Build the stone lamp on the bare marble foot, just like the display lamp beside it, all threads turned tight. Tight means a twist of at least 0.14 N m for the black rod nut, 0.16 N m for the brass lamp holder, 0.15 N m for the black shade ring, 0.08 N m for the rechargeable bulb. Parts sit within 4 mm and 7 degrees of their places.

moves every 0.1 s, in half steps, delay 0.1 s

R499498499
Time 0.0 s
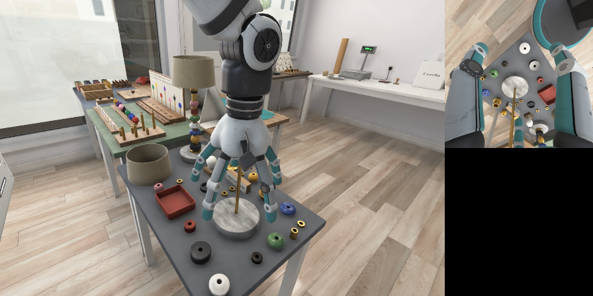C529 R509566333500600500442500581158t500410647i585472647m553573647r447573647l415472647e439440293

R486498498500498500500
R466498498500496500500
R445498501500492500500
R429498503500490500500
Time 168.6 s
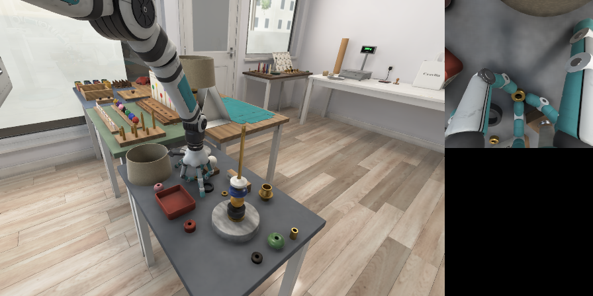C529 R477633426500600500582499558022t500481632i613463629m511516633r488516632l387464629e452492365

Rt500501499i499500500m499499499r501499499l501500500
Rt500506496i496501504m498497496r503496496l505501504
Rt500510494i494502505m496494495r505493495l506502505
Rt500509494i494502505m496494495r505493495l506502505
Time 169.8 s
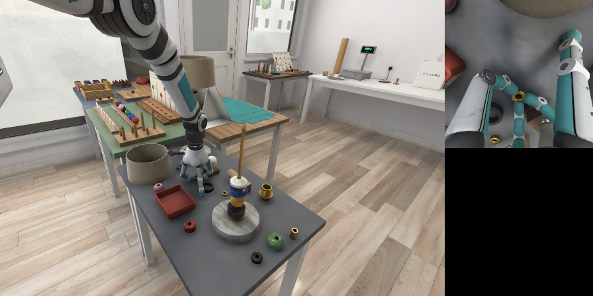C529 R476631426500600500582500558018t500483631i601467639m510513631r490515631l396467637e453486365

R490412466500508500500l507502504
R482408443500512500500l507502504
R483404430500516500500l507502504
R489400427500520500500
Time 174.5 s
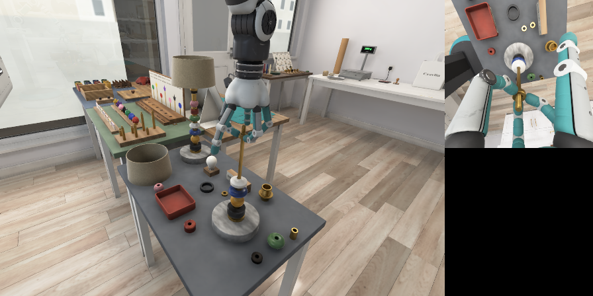C529 R514558370500600500587500451020t500484631i600468640m511516632r488514632l412472645e466416326

Rm503504503
Rm503504503
Rm503504503
hold
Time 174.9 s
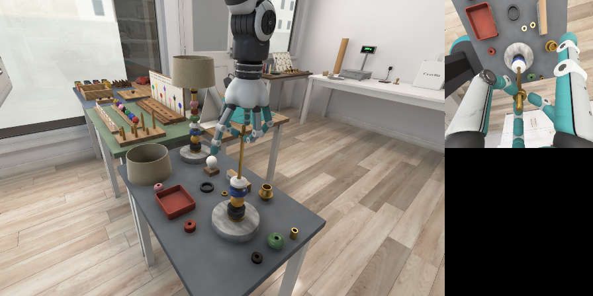C529 R514558370500600500587500451024t500484631i600468640m515521637r489514632l412472645e466416326

hold
R501504499504500496500m505507503
R500508497510500490500
R500508497514500485500
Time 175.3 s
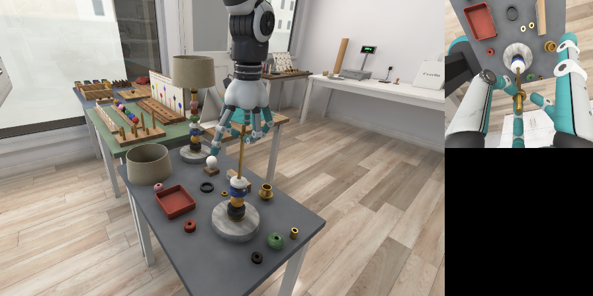C529 R514558370502600502587499451027t500484630i600468640m518525639r488514631l412471645e466416326

R500510497516500482500
R500510497516500482500
R500510497516500482500
R500510497516500482500
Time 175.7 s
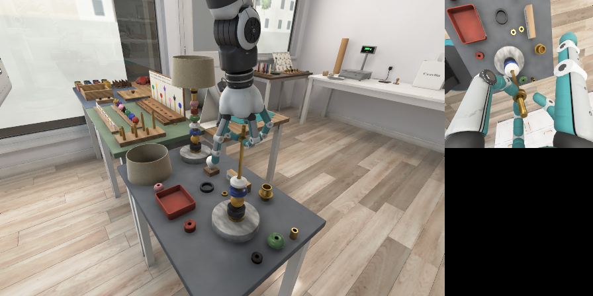C529 R514561370515598513587494451030t500484630i600468640m521529640r489514631l412471645e465414324

R500508497516500482500
R500508497516500482500
R500510497516500482500
R500510497516500482500
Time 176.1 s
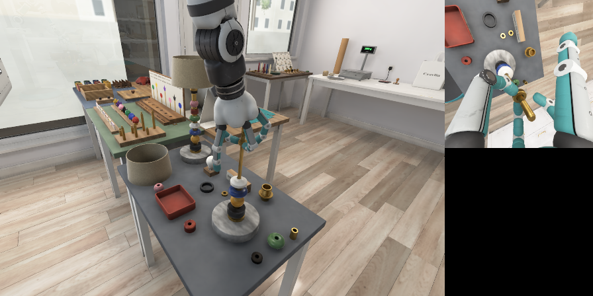C529 R514563371529592527585488449030t500484630i600468640m521529640r489514631l412471645e464413324

R500510497516500482500
R500512497516500482500
R500518497515500484500
R500536497512500487500
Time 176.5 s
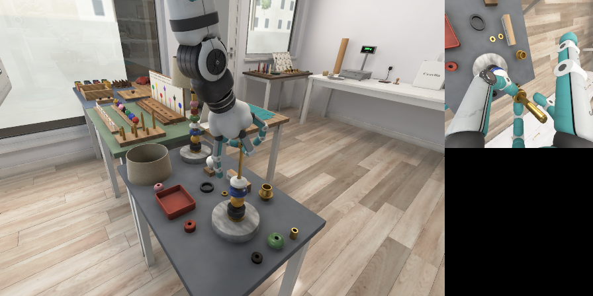C529 R514565371539585536584483448030t500484630i600468640m521529640r489514631l412471645e465415325

R500558497507500493500
R501570499503500497500
R501572499
R500560497
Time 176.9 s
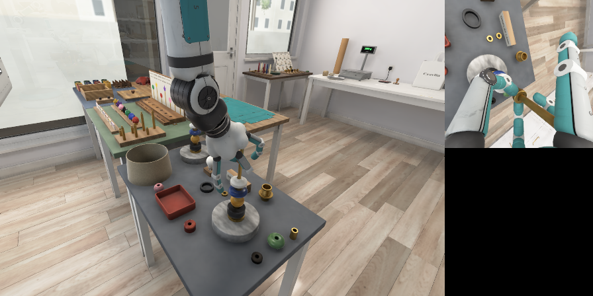C529 R515578371543581539583482447029t500485630i600468640m521529640r489514631l412471645e472425331

R500544497
R501530499
R500522497
hold
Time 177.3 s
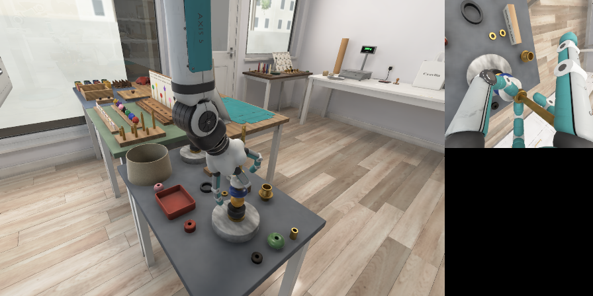C529 R515587371543581539583482447029t500485630i600468640m521529640r489514631l412471645e477435336

R499502499
hold
hold
Rt500502499r502497498
Rt500501500r501499500
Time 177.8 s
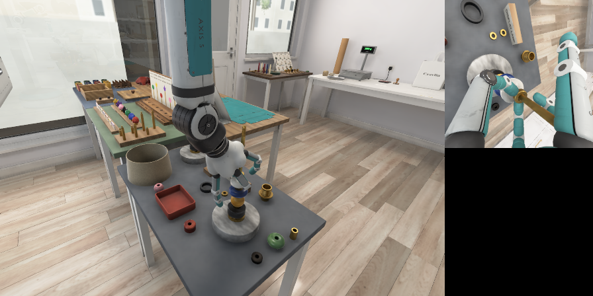C529 R514588371543581539583482447029t500485630i600468640m521529640r489514631l412471645e477436336

Rt500499500r499500500
R500498497m501501501r499500500
Rt500499499m501501502r499501499
Rt500499500m501502503
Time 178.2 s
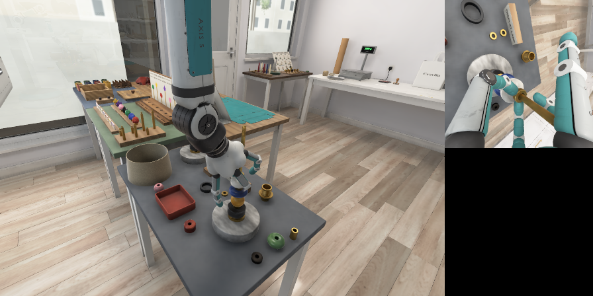C529 R514588371543581539583482447031t500484630i600468640m521529641r489515632l412471645e477436336

Rt500497500i502499499m501502503r498502500l497499499
Rm500500501
Rt500496501i504499497m500500499r498503501l492497496
Rt500493501i505498496m500500497r497505501l487496492
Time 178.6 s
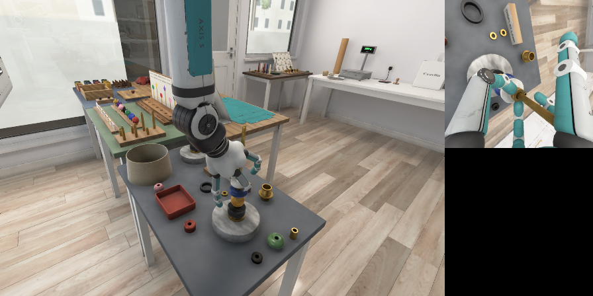C529 R514588371543581539583482447036t500481630i600468640m522531644r487516631l410471645e477436336

R498498496t500493502i510497492m500500497l487496492
Rm500500497l488496492
R497496494m500499497l491497493
R487482485i504499496m499499496l492497494
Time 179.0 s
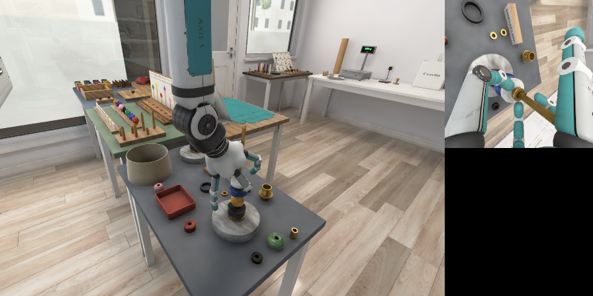C529 R514588371543581539583482447044t500474632i608465633m522530640r485521632l394466635e477436336

R472466474i504499496m499498497r500501500l494498495
R459452462m499498497
R455444455m499498497
R462452462m498498497
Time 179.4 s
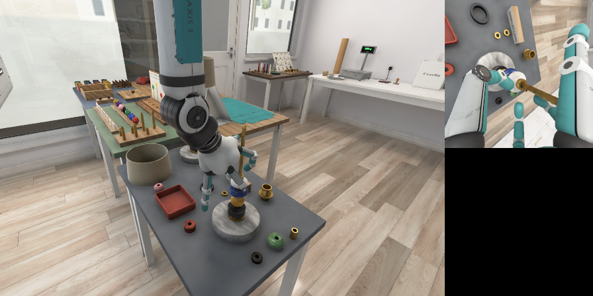C529 R509581366543581539583482447043t500473632i609465633m521528636r485522632l388464630e474429334

R475468474m498498497
R488484486i504498496m498498498
Rm498498499
Rm498498500
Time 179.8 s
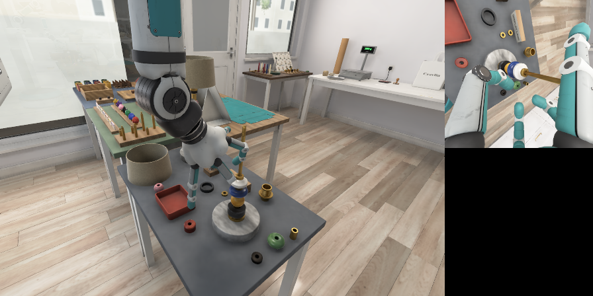C529 R503574360543581539583482447041t500473632i610465632m519526633r484522632l388463630e470422330

Rm498497500
hold
Rt500492506i498501502m504504506r495506506l503501503
Rt500476514i489504508m515521515r484522515l512504509
Rt500454515i480507513m526536515r473536515l521507514
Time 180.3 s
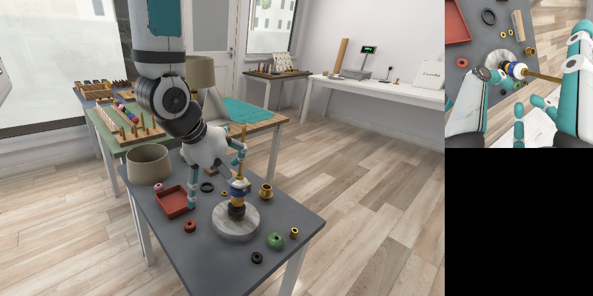C529 R503574360543581539583482447047t500469636i610464632m519526636r482525636l389464631e470422330

Rt500452508i478507513m530542507r469542507l523507514
Rt500464500r479529500
Rt500480497i493502503m512516497r488517497l508503504
Rm505506498
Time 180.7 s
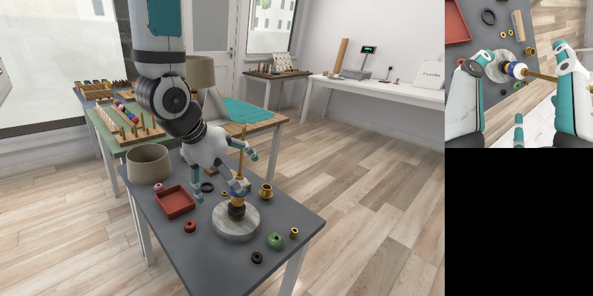C529 R503574360543581539583482447148t500419649i589471646m548567649r452566648l411471645e470422330

hold
R497498494t500505500i497501500m500499500r501499500l502501500
R488498478t500511500i494502500m497496500r503495500l505502500
R479500455501504501500t500512500i492503500m495493500r505493500l508502500
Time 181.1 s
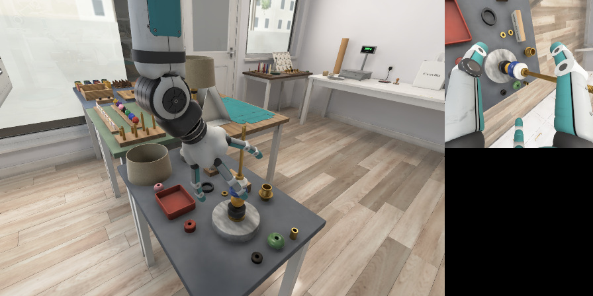C529 R503574360543581539583482447158t500411647i585472647m553572647r448572647l415473647e470422330

R472506430499512504500t500509500i491503500m494492500r506492500l509503500
R474516413496518507500t500506500i491503500m494492500r506492500l510503500
R490532417495524514500t500505500i490503500m494492500r506492500l510503500
R513546430492528523500t500504500i490503500m494492500r506492500l510503500
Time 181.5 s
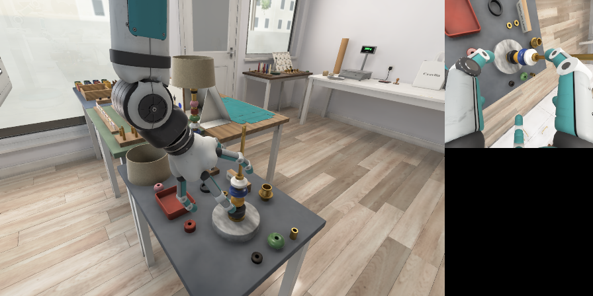C529 R498576346544583535579484441137t500425647i574476647m546562647r455562647l426476647e473422326

R538558453487530529500t500505500i489503500m494492500r506491500l511503500
R554566471487532532500t500506500i489503500m494492500r506491500l511503500
R565568484487530534500t500507500i490503500m494492500r506491500l511504500
R569568490486528533500t500507500i490504500m494492500r507491500l510504500
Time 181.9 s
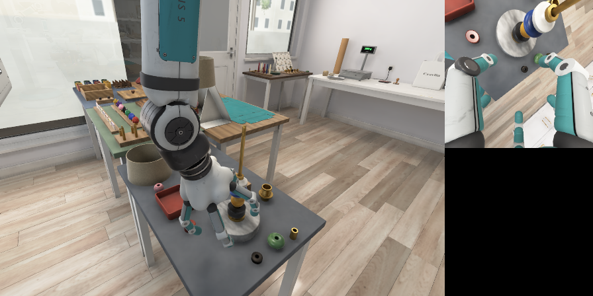C529 R506591335529594518564495423113t500432647i560480647m538551647r463551647l440480647e485432321

R576566500487526532500t500508500i489504500m494491500r507491500l511504500
R581564513487524532500t500508500i489504500m493491500r507491500l511503500
R589554531487518526500t500508500i489504500m493491500r507491500l511503500
R591540549491510519500t500508500i489503500m493491500r507491500l511504500
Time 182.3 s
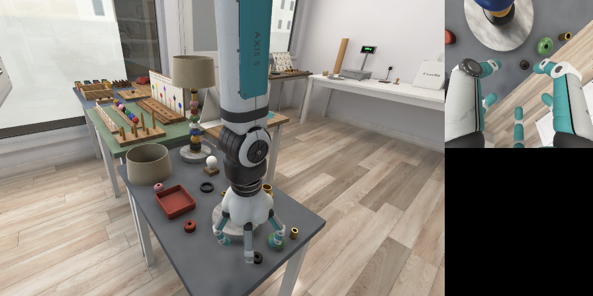C529 R520604335511599505551499414093t500441647i549484647m531543647r470541647l451484647e492443321

R583524558495504512500t500509500i493502500m493490500r504495500l506502500
R570512560497500506500t500510500i494502500m496495500r503495500l505502500
R550504549499498501500t500511500i496501500m497496500r503496500l504501500
R531498534500496500500i499500499m499498499r501498499l501500499
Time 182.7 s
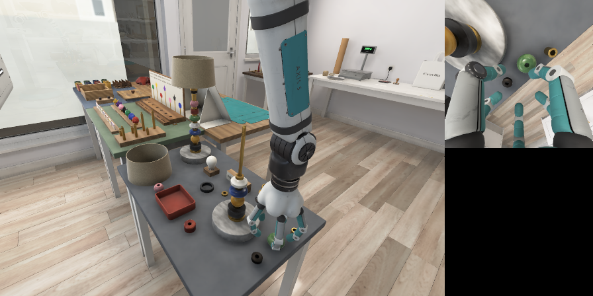C529 R539611348500600500547500412068t500454647i538488647m523532647r476533647l461488647e496460325

R515498516t500509497i486505495m491488495r509488495l514505495
R504498504t500502500i499501500m500499500r501499500l501501500
Rt500502500i499500500m500499500r500499500l500500501
Ri505498502m504505502r496505502l495498502
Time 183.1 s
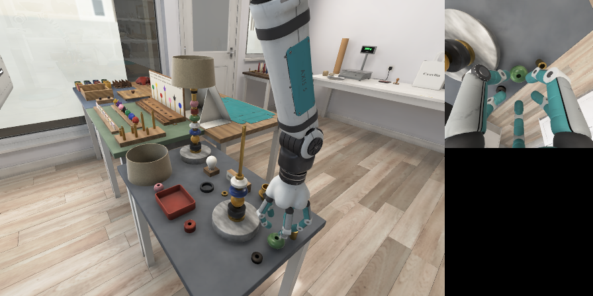C529 R542611352500600500548500412053t500462646i532490645m519526646r481527645l468490645e496461326

Rr498503501
R500502497
R500508497
R497510497
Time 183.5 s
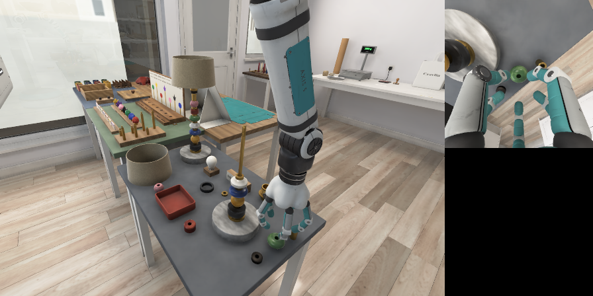C529 R542611352500600500548500412058t500462646i535489646m522530647r478530647l465489646e496461326

R497510497
R497508497
R499508499
R499510499
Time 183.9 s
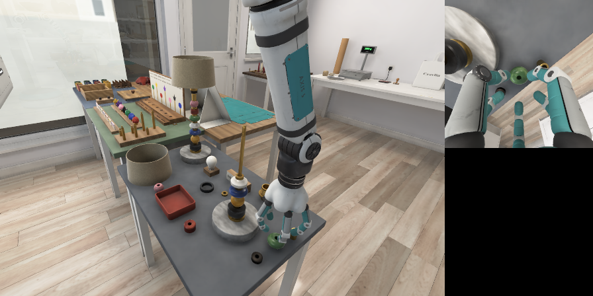C529 R542614352500600500548500412059t500462646i535489647m522530647r478530647l464488646e497464326

R499510499
R500510497
R500510497
R499510499
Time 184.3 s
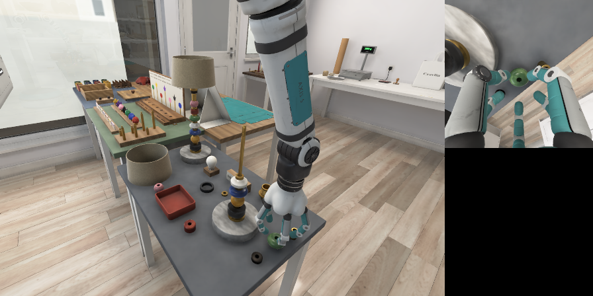C529 R542616352500600500548500412059t500462646i535489647m522530647r478530647l464488646e497466326

R499508499
R499508499
R499510499
R499510499
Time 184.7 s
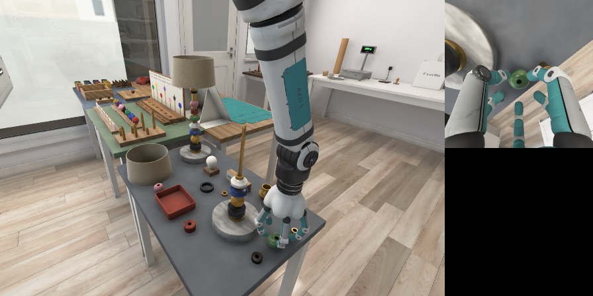C529 R542619352500600500548500412059t500462646i535489647m522530647r478530647l464488646e497468326

R500510497
R500510497
R499510499
R500508500
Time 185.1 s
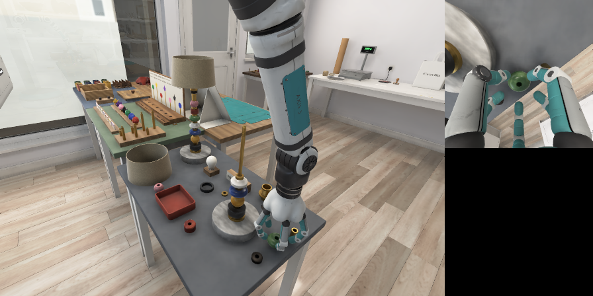C529 R542622351500600500548500412059t500462646i535489647m522530647r478530647l464488646e497471326

R500508500
R499510499
R497510497
R500510497
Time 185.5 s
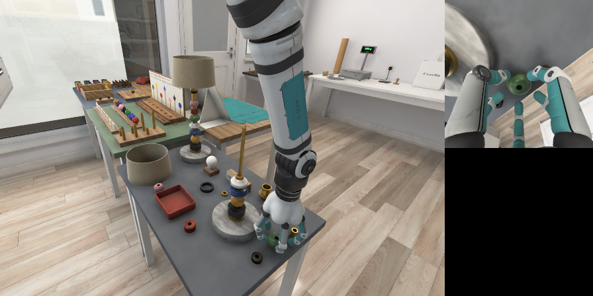C529 R542624352500600500548500412059t500462646i535489647m522530647r478530647l464488646e497474327

R501508499
R499508499
R499510499
R499510499
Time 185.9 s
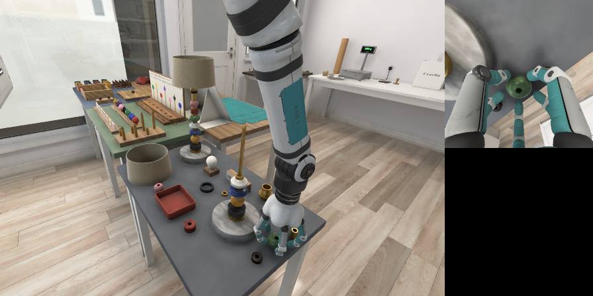C529 R542626352500600500548500412059t500462646i535489647m522530647r478530647l464488646e498475327

R499508499
hold
R500500497
hold
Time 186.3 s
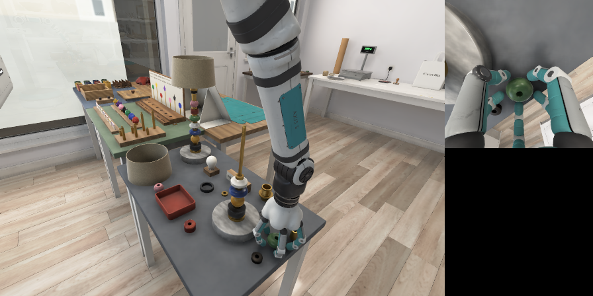C529 R542628352500600500548500412059t500462646i535489647m522530647r478530647l464488646e498477327

hold
Rt500502500i498501500m498498500r502498500l502501500
Rt500504500i495502500m497496500r503496500l504501500
Rt500504500m497496500r503496500l504501500
Rt500504500i495501500m497496500r503496500l504501500
Rt500504500i500499500m497496500r503496500l504502500
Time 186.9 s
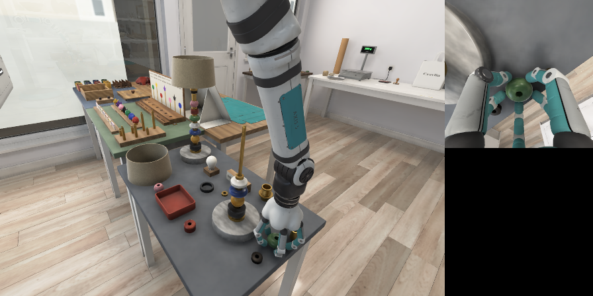C529 R542628351500600500548500412049t500467646i531490647m519526647r481526647l468490646e498477327

Rt500504500i501500500m497496500r503496500l504502500
Rt500499500m497496500r503495500l505502500
Rt500501500i498501500m498498499r501498499l501500500
Rt500505498i493502498m495494497r504495497l505502498
Rt500509497i489504496m493491495r506492495l510503495
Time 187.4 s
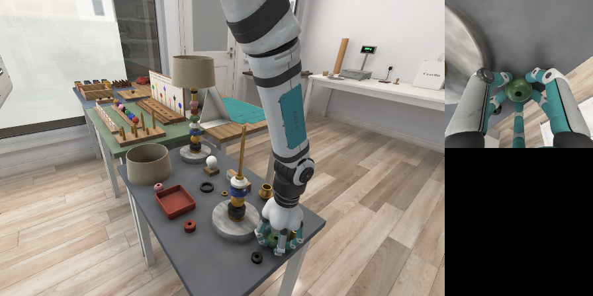C529 R542628351500600500548500412045t500467647i531490647m518524647r483523647l471490647e498477327

Rt500510496i488504495m492490494r507490494l512504494
Rl511504495
Ri489503496r507491496
hold
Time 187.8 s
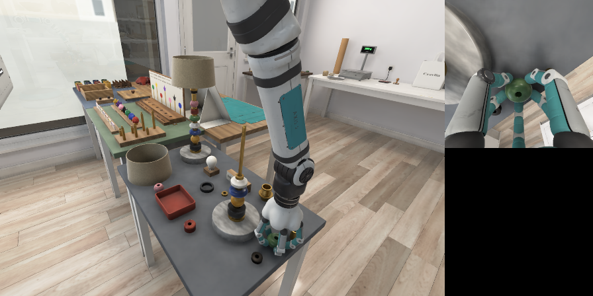C529 R542629351500600500548500412042t500469646i529491646m517523646r483522646l472491646e498477327

hold
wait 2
R500496500
hold
hold
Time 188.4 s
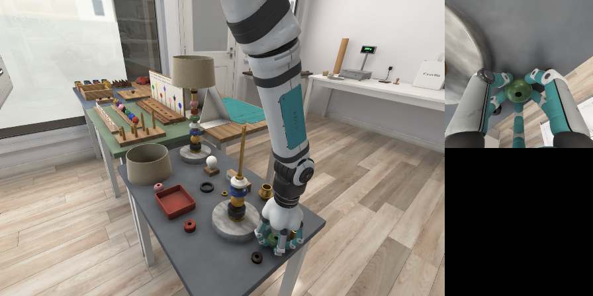C529 R542628352500600500548500412042t500469646i529491646m517523646r483523646l472491646e498477327

R499482499
R500464500
R500440503i489502495m493490495
R497420506500496500500
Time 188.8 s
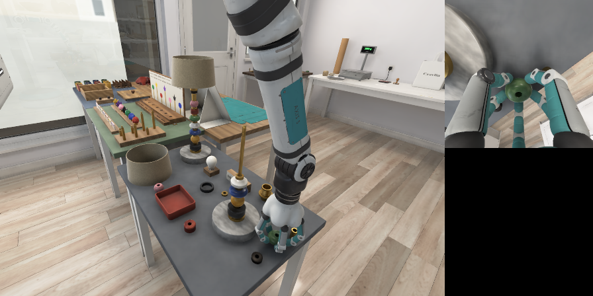C529 R542625352500600500548500412042t500469646i529491646m517523646r483523646l472491646e497474327

R496398516500492500500
R495388526500488500500
R497382530500486500500
R495382528499486501500
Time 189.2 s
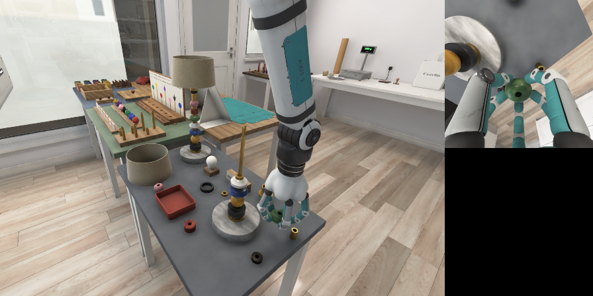C529 R542604355501600500553500415042t500469646i529491646m517523646r483523646l472491646e494456327

R495382528499486501500
R495384528501486501500
R491384527501486501500
R482384525500484500500
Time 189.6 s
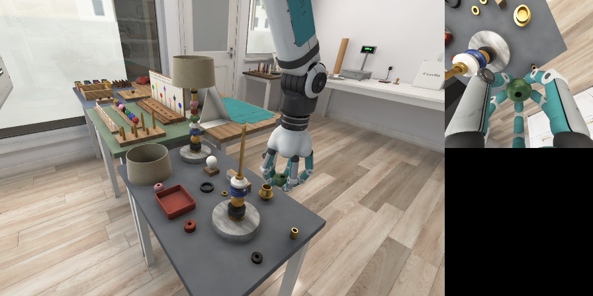C529 R541576363500600500563500422042t500469646i529491646m517523646r484523646l472491646e484433326

R470386524499482501500
R457388520499480501500i489501496l511503495
R443396515500476500500
R432404511500474500500
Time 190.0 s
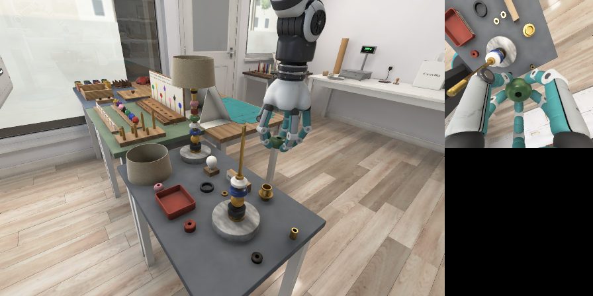C529 R533551368501600500574499432042t500469646i529490646m517523646r484523646l472491646e471417322

R425416507500474503500
R428430504500476503500
R442452501500480500500
R460470499500486500500
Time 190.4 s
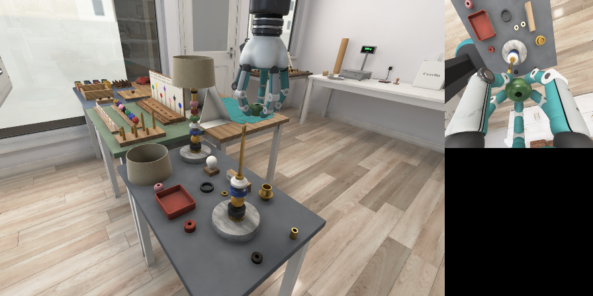C529 R518535370500600500585500447042t500469646i529490646m517523646r484523646l472491646e458406317

R481486496
R494494497
R500498497
hold
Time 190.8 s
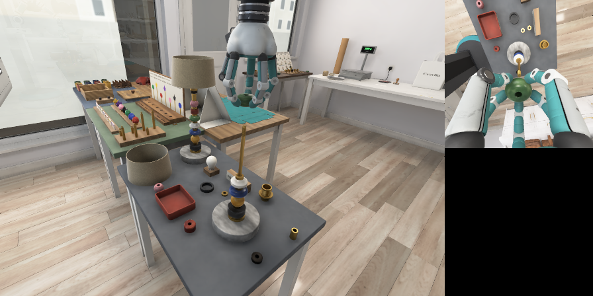C529 R514532370500600500587500451042t500469646i529490646m517523646r484523646l472491646e456404316

hold
hold
hold
R498498496
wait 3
R501522496i491501497m493492496r505492496l510502496
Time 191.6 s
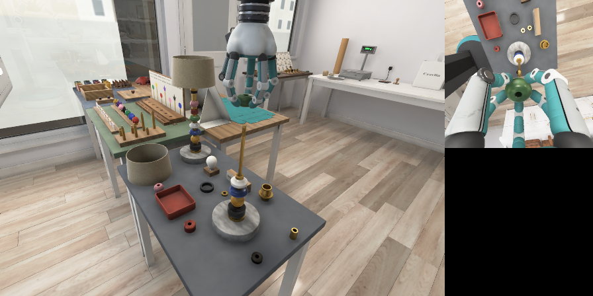C529 R514532370500600500587500451042t500469646i529490646m517523646r484523646l472491646e456404316

R503544494t500508497i492501498m494493497r505493497l509502497
R501552496t500507497
R500544497i493501497m495494497r504494497l508502497
R500532497i493500497
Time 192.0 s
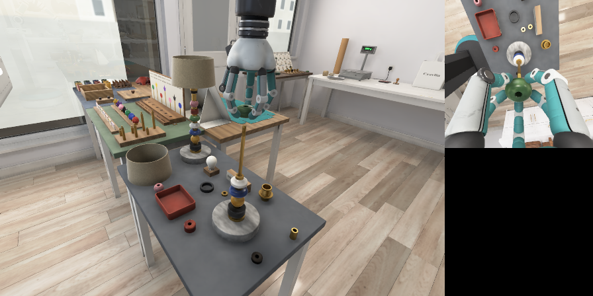C529 R514540370500600500587500451043t500469646i529490646m517523647r483523646l472490646e459408319

R500522497l507501497
R500522497i493500498r504495497
R498526496
R500528497
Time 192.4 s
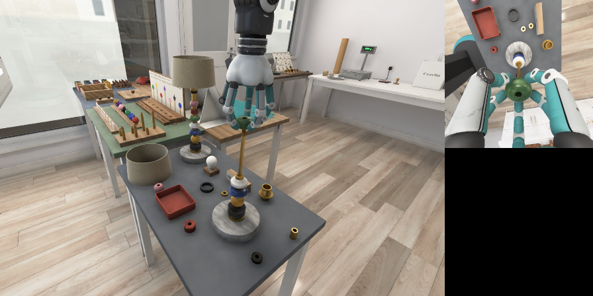C529 R514547370500600500587500451043t500469646i529490646m517523646r483523646l472490646e462410322

R500526497t500506498r504495498
R500514497i494501498
R500502497m496495498
hold
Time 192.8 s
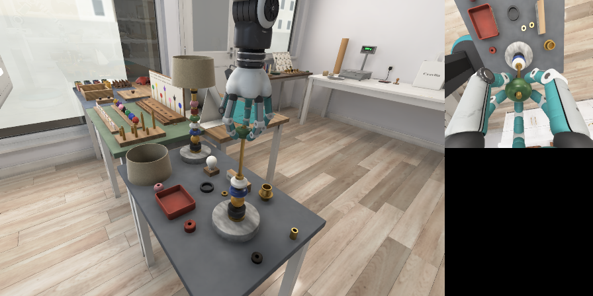C529 R514552370500600500587500451043t500469646i529490646m517523646r483523646l472490646e464413324

hold
Ri502499500m501501500l498499500
hold
Rm501501500
Ri502499500m501502500r503494498l498500500
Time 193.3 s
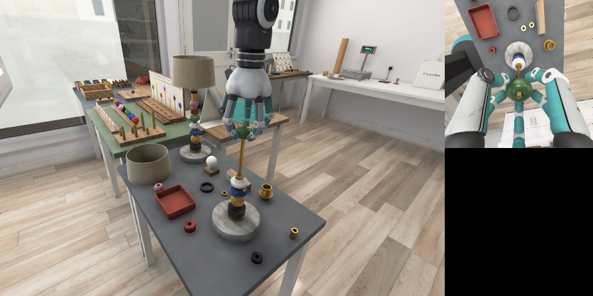C529 R514552370500600500587500451044t500469646i531489646m519525647r484524646l470490646e464413324

hold
Rm500502500l498500500
Ri502500500m501502500
hold
hold
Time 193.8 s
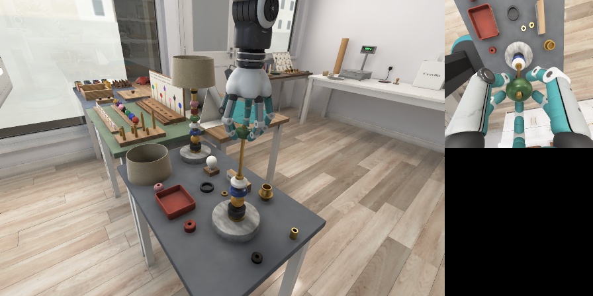C529 R514552370500600500587500451046t500469646i533488646m520527647r484524647l468489646e464413324

R498504496505500494500i507498500m506507500l488496500
R497508494510500490500
R496508493514500485500l488496500
R497508494516500482500l492497500
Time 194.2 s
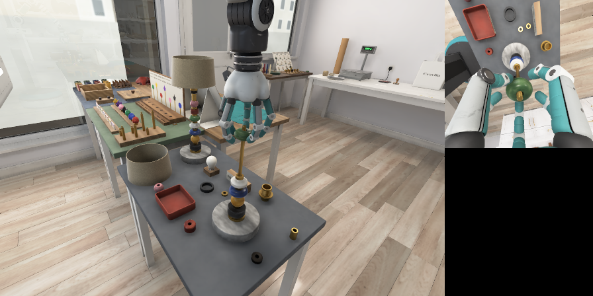C529 R514554370505600505587498451051t500470646i539487647m525533647r484524647l459486646e464412323

R497510494516500482500
R497510494516500482500
R497510494516500482500
R497510494516500482500
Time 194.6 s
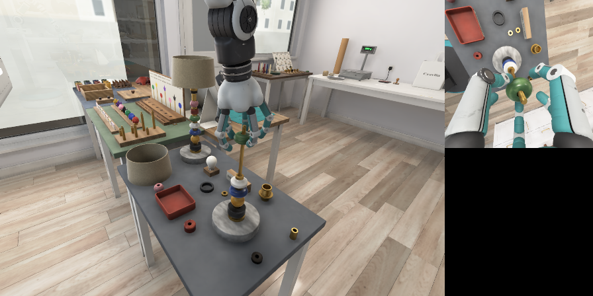C529 R514557369520596518586491450052t500470646i541486647m526534647r484524647l453484646e461410321

R497510494518500481500
R497510494518500481500
R496510493516500482500
R496514493516500482500
